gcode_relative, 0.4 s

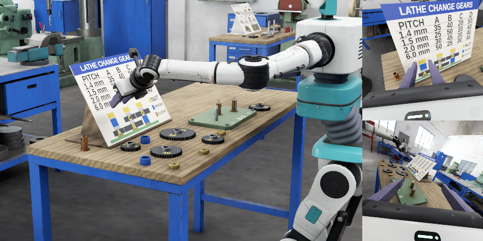R 366 -179 1036, 56 82 -7, 81 -54 22, 128. L 604 525 1012, 74 -37 -57, -33 -93 16, 36. Base. Camera -474 2008 1441, 48 -84 -26, -87 -49 0

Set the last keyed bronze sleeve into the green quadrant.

T2 G91 G1 X2.6 Y77.0 Z-33.1 A8.4 B3.7 C12.4 S36.1
